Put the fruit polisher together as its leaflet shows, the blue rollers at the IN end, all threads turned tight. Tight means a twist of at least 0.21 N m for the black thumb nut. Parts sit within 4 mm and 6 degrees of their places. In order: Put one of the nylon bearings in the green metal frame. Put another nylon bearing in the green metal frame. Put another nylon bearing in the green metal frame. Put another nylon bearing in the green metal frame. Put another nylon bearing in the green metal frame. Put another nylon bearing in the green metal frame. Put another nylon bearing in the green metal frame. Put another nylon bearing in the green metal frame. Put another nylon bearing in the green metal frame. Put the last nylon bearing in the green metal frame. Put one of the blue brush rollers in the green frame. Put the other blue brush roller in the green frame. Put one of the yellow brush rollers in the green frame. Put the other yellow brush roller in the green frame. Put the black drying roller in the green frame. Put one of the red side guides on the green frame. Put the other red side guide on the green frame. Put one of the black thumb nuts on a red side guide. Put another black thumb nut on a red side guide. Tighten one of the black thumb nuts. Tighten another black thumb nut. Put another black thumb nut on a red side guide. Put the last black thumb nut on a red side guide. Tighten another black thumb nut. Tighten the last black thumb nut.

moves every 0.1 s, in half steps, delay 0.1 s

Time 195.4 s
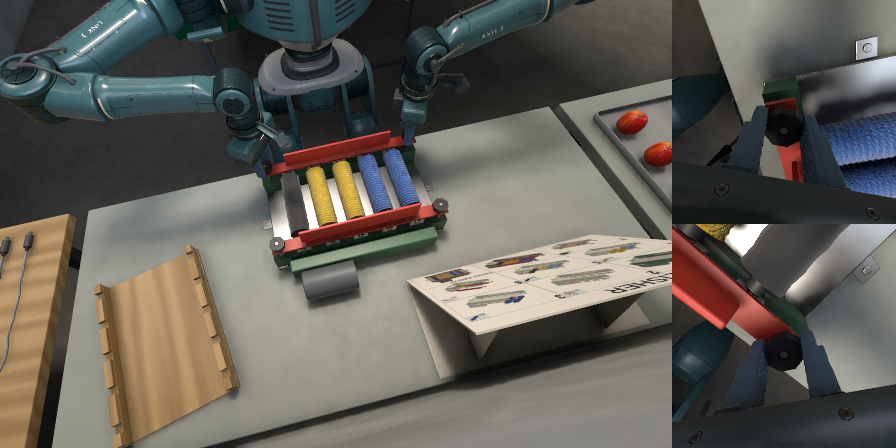C562 R448650363501600500462500407029e373583356 L530650384500600501475501403029e599579409

R500500500500606500500 L500500500500610500500
R500500500500610500500 L500500500500614500500
R500500500500612500500 L500500500500614500500
R500500500500612500500 L500500500500614500500e502488499
R500500500500612500500e498504501 L501500502500616500500
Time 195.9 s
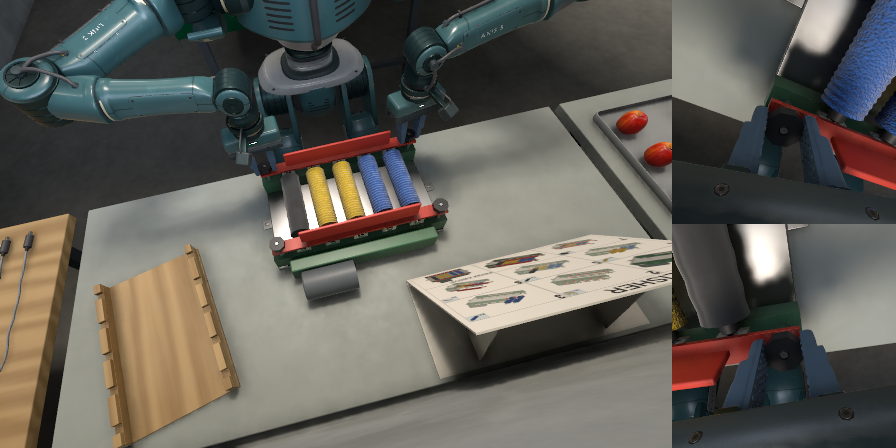C562 R447650363501600500402501480029e373585356 L530650384500600501405500470029e599577409

R500500500500612500500 L501500502500616500500
R500500500500610500500 L501500502500614500500
R500500500500610500500 L501500502501614502500e497490499
R500500500500612500500 L501500502501616502500
R500500500500612500500e498502501 L501500502500616500500
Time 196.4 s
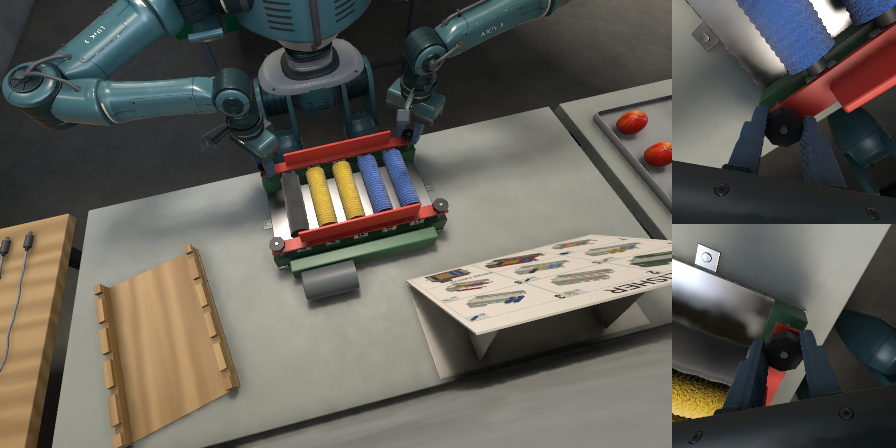C562 R447650363501600500432501573029e372587357 L530650384500600501427500568029e598574408

R500500500500612500500 L503500501500614500500
R500500500500612500500 L503500501500614500500
R500500500500612500500 L503500501500616500500e497488499
R500500500500612500500 L502500499500616500500
R500500500500612500500 L502500499500614500500
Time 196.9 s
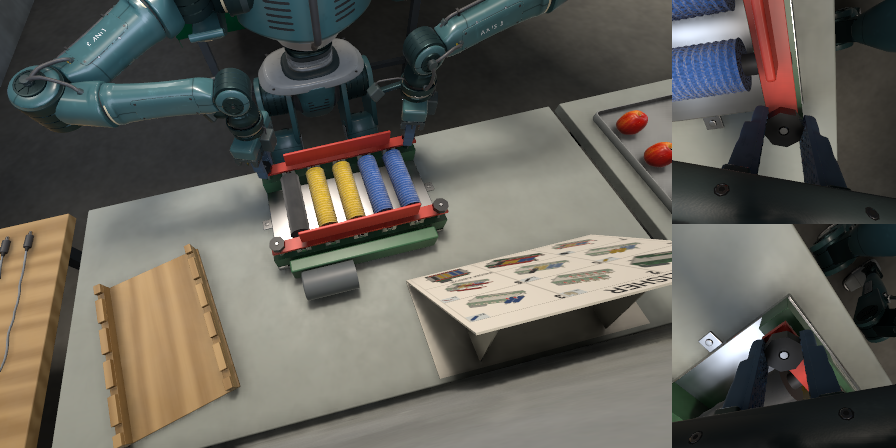C562 R447650363501600500528500596029e372589357 L530650384500600500525500597029e598572407

R500500500500610500500 L502500499500614500500
R500500500500610500500e498504501 L502500499500614500500e497490499
R500500500500612500500 L502500499500614500500
R500500500500612500500 L502500499500616500500
R500500500500606500500 L502500499500610500500
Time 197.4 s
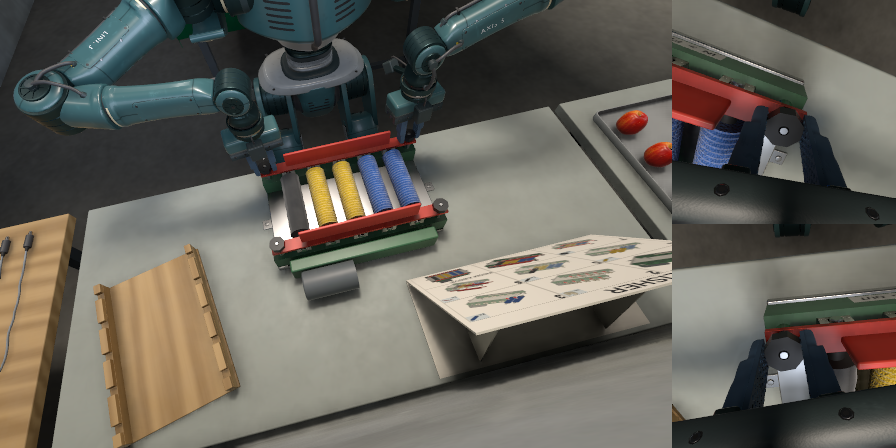C562 R447650363501600500597499526029e372592358 L530650384500600500596500527029e597570407

R500500500500576500500 L502500499500578500500e497490499
R499500498500542500500 L502500499500544500500
R499500498500520500500
L500500500500508500500
hold
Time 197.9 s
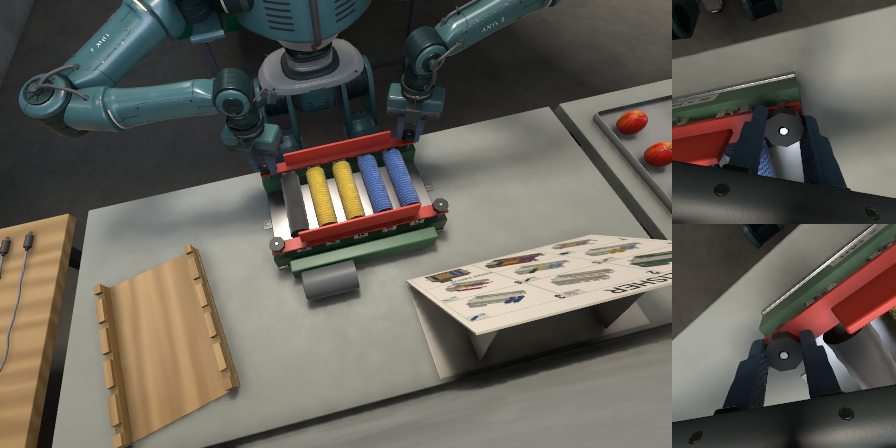C562 R448650363501600500598499479029e372594358 L530650384500600500598500479029e597569407

hold
R499500498500502500510 L500500500500502500510
hold
hold
hold
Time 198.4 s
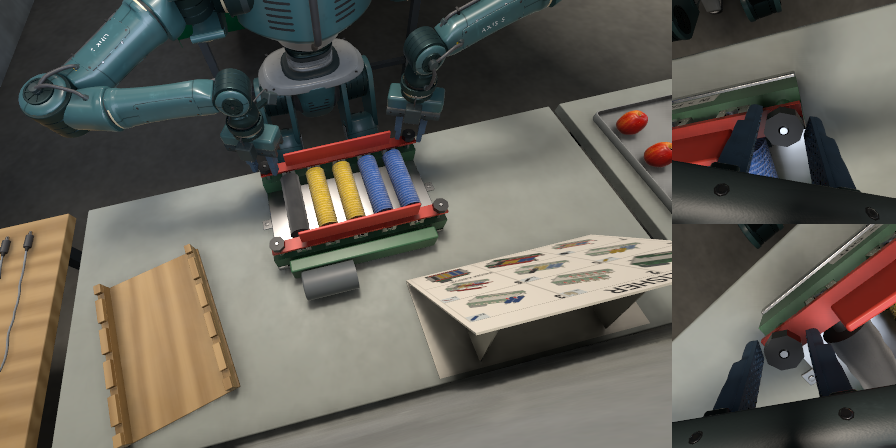C562 R447650363501600500598499478039e372594358 L530650384500600500597500478039e597569407

R498490501 L502490499
R496470500 L504470500
R472440494e471460517 L528440506
R435410484 L566410515
R426400482 L575400520
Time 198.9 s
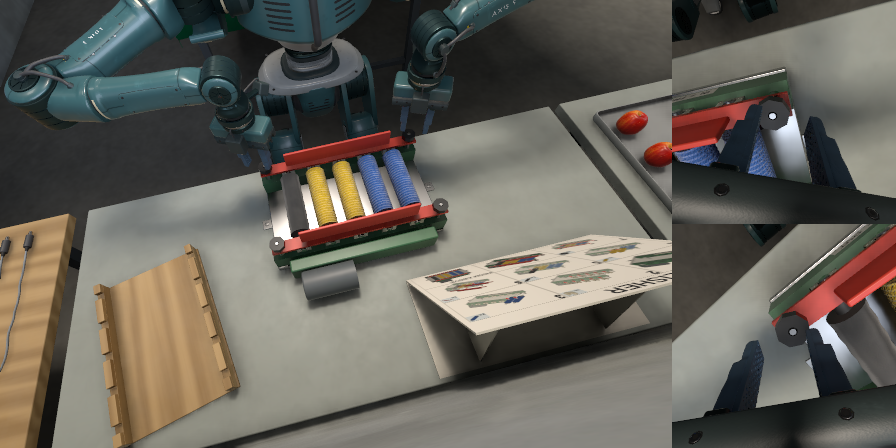C562 R443641362501600500598499478039e369590360 L535641385500600500597500477039e599566412

R445408490501500502500 L553408516
R472436494 L529434508
R488470495 L512466501
R497492499
R500498500 L500498500
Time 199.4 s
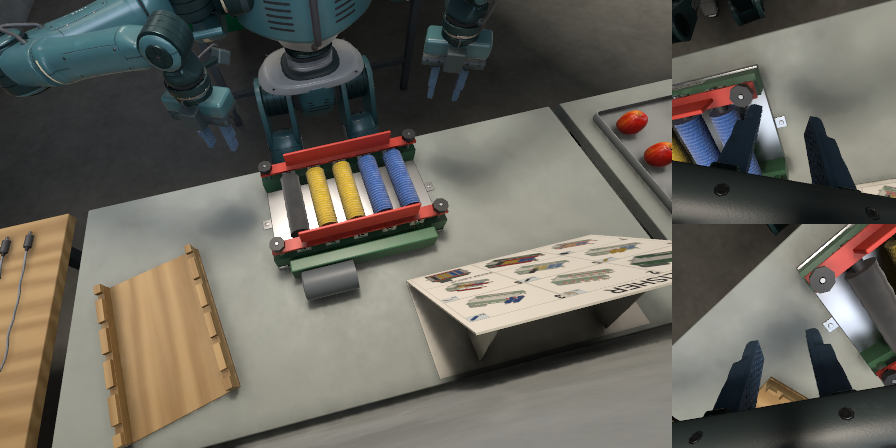C562 R433623360500600500598500478039e359580370 L545623388500600500597500477039e605564432

hold
hold
hold
hold
hold
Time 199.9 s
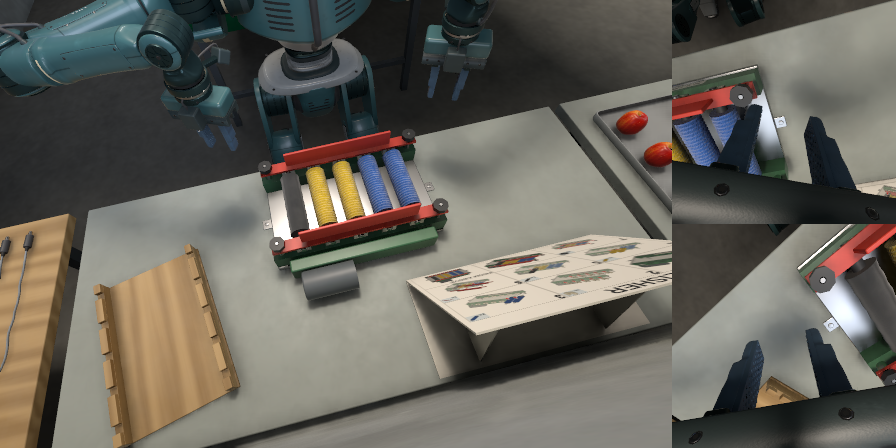C562 R433623360500600500598500478039e359580370 L545623388500600500597500477039e605564432

hold
hold
hold
hold
hold
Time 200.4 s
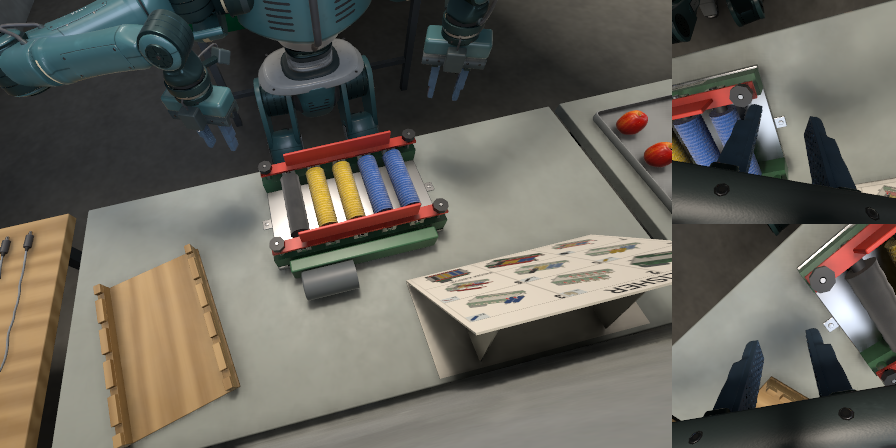C562 R433623360500600500598500478039e359580370 L545623388500600500597500477039e605564432

done
